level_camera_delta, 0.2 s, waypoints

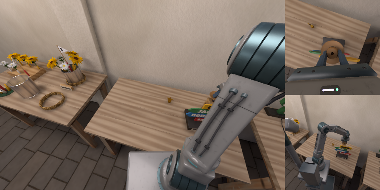R 446 491 435, -3 95 32, 99 -1 11, 36. Base. Camera 804, 0 75 66, 100 0 0

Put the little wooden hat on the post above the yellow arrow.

R500504500500501500490 B500500500
